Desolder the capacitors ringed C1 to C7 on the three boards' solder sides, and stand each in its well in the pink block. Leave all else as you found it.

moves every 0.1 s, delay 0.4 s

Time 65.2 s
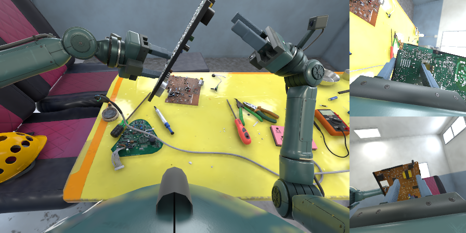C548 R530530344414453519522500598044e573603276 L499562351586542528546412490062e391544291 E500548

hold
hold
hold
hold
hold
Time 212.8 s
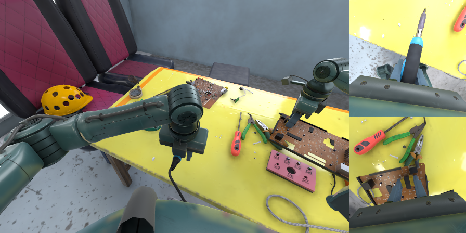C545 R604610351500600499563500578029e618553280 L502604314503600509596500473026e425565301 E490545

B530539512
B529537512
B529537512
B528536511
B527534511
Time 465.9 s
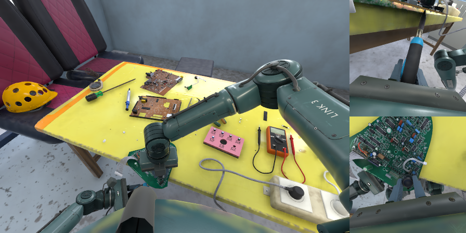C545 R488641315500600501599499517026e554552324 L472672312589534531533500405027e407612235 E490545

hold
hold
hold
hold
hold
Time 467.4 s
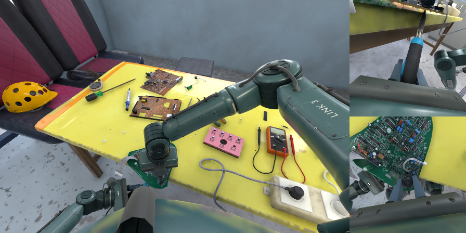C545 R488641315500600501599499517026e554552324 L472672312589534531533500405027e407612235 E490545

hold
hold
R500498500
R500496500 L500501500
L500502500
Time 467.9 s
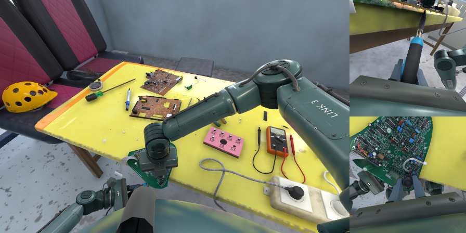C545 R488641315500600501599499517026e554552324 L472672312589534531533500405027e407612235 E490545

hold
L501500500
L501500500
hold
hold
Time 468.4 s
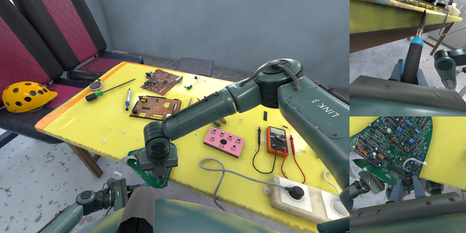C545 R488640315500600501599500517026e554551325 L472672312589534531533500405027e407612235 E490545

hold
hold
R500500500
R500501500
R500502500
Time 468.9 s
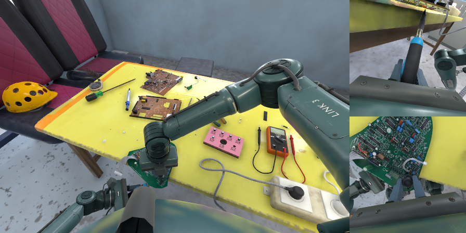C545 R488640315500600501599499517026e554551324 L472672312589534531533500405027e408612235 E490545

hold
hold
R500500500
hold
hold
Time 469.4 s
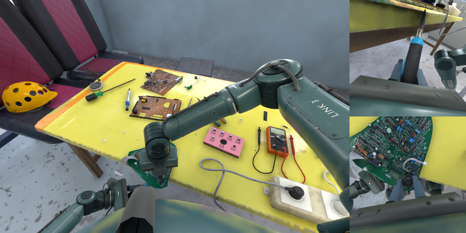C545 R488641315500600501599499517026e554552324 L472672312589534531533500405027e408612235 E490545

hold
hold
hold
hold
hold
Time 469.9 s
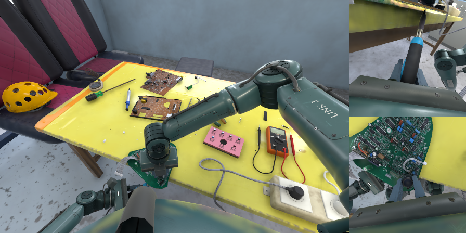C545 R488641315500600501599499517026e554552324 L472672312589534531533500405027e408612235 E490545

hold
hold
L501500500
L501499499
hold
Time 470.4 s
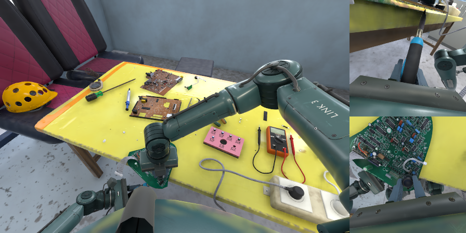C545 R488641315500600501599499517026e554552324 L472672312589534531533500405027e408612235 E490545

hold
hold
L501499500
hold
L500499500
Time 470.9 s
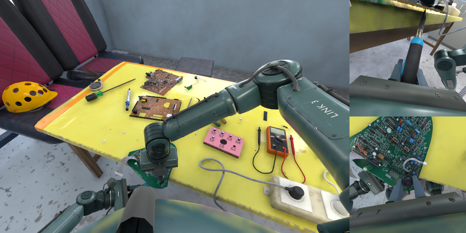C545 R488641315500600501599499517026e554552324 L473672312589534531533500405027e407612235 E490545

L500499500
hold
L500500500500500500500
hold
hold
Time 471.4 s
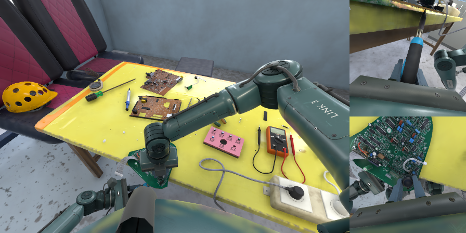C545 R488641315500600501599499517026e554552324 L473672312589534531533500405027e407612235 E490545

hold
hold
hold
L501499500499498499500
hold
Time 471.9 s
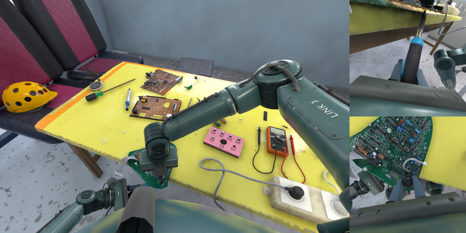C545 R488641315500600501599499517026e554552324 L473672312589534530532501405027e407612235 E490545

hold
hold
hold
hold
hold
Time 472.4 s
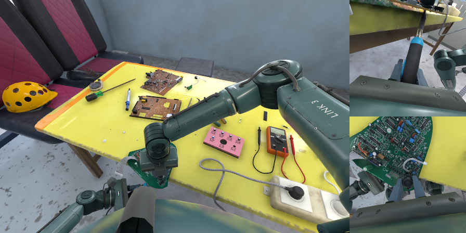C545 R488641315500600501599499517026e554552324 L473672312589534531533500405027e407612235 E490545

hold
hold
hold
hold
hold
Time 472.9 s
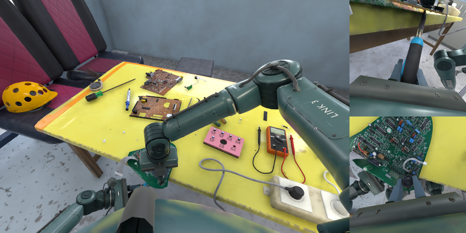C545 R488641315500600501599499517026e554552324 L473672312589534531533500405027e407612235 E490545

hold
hold
hold
hold
hold
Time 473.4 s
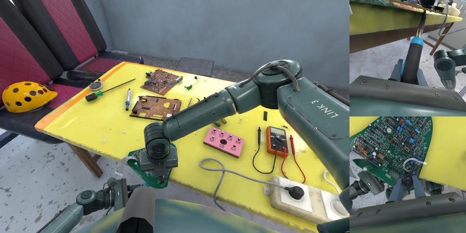C545 R488641315500600501599499517026e554552324 L473672312589534531533500405027e407612235 E490545

hold
hold
hold
hold
hold
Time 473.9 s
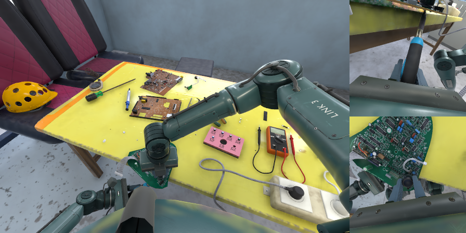C545 R488641315500600501599499517026e554552324 L473672312589534531533500405027e407612235 E490545

hold
hold
hold
hold
hold
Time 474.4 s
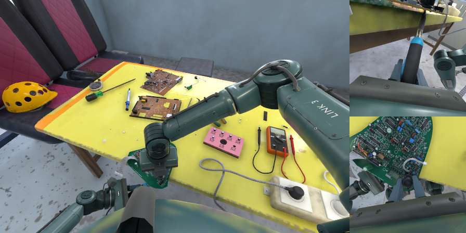C545 R488641315500600501599499517026e554552324 L473672312589534531533500405027e407612235 E490545

hold
hold
hold
hold
hold
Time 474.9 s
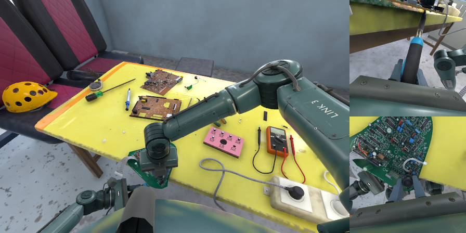C545 R488641315500600501599499517026e554552324 L473672312589534531533500405027e407612235 E490545

hold
hold
hold
hold
hold
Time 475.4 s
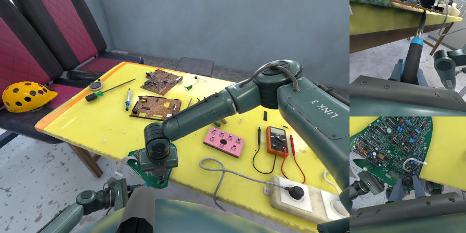C545 R488641315500600501599499517026e554552324 L473672312589534531533500405027e407612235 E490545

hold
hold
hold
hold
hold
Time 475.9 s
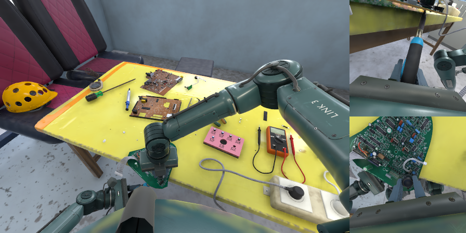C545 R488641315500600501599499517026e554552324 L473672312589534531533500405027e407612235 E490545

hold
hold
hold
hold
hold
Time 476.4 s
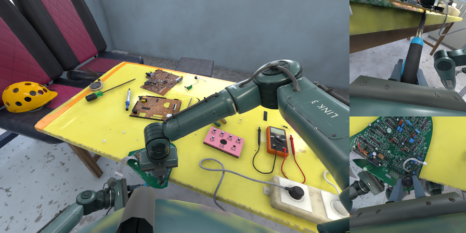C545 R488641315500600501599499517026e554552324 L473672312589534531533500405027e407612235 E490545

hold
hold
hold
hold
hold
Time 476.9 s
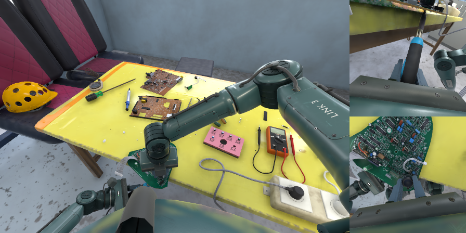C545 R488641315500600501599499517026e554552324 L473672312589534531533500405027e407612235 E490545

hold
hold
hold
hold
hold
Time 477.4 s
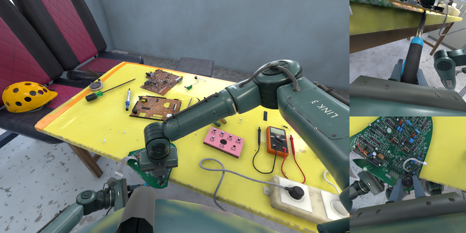C545 R488641315500600501599499517026e554552324 L473672312589534531533500405027e407612235 E490545

hold
hold
hold
hold
hold
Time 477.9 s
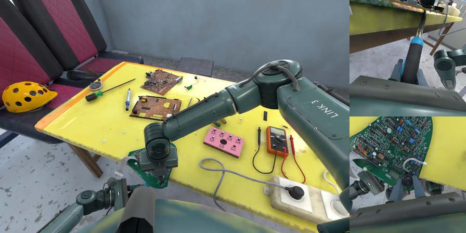C545 R488641315500600501599499517026e554552324 L473672312589534531533500405027e407612235 E490545

hold
hold
hold
hold
hold
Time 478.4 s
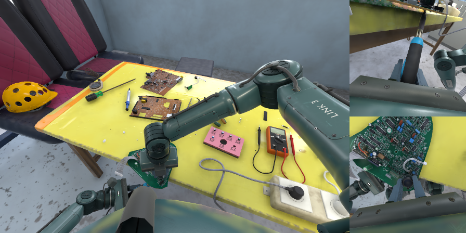C545 R488641315500600501599499517026e554552324 L473672312589534531533500405027e407612235 E490545

hold
hold
hold
hold
hold
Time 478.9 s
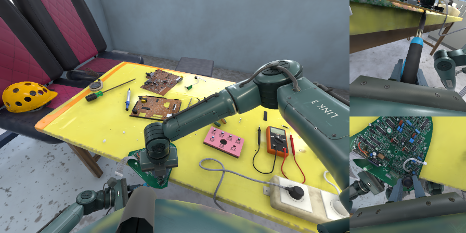C545 R488641315500600501599499517026e554552324 L473672312589534531533500405027e407612235 E490545

hold
hold
hold
hold
hold
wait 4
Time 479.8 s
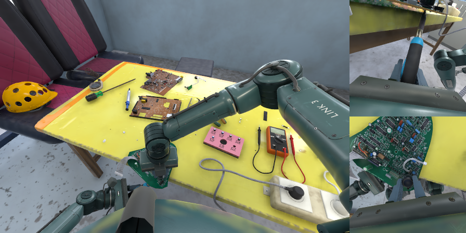C545 R488641315500600501599499517026e554552324 L473672312589534531533500405027e407612235 E490545

hold
hold
hold
hold
hold
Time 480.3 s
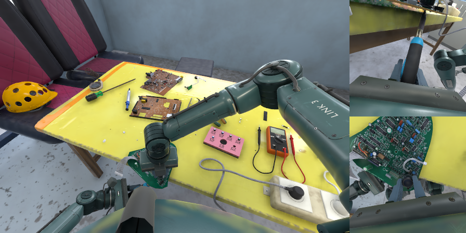C545 R488641315500600501599499517026e554552324 L473672312589534531533500405027e407612235 E490545

hold
hold
hold
hold
hold
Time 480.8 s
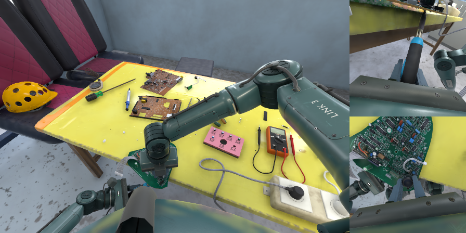C545 R488641315500600501599499517026e554552324 L473672312589534531533500405027e407612235 E490545

hold
hold
hold
hold
hold
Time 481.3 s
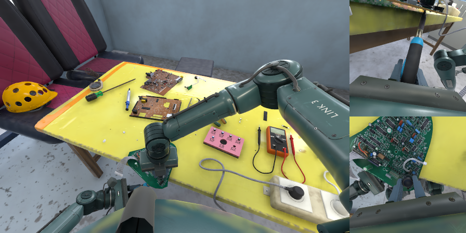C545 R488641315500600501599499517026e554552324 L473672312589534531533500405027e407612235 E490545

hold
hold
hold
hold
hold
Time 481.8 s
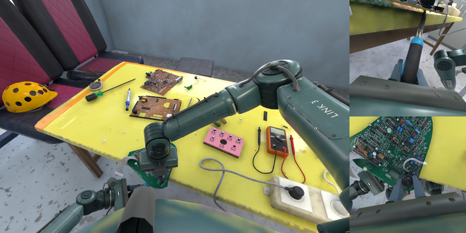C545 R488641315500600501599499517026e554552324 L473672312589534531533500405027e407612235 E490545

hold
hold
hold
hold
hold
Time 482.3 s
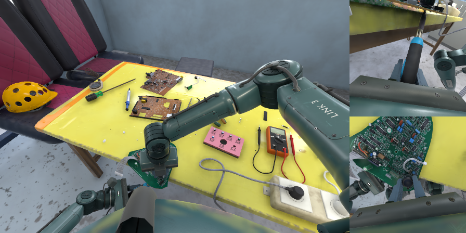C545 R488641315500600501599499517026e554552324 L473672312589534531533500405027e407612235 E490545

hold
hold
hold
hold
hold
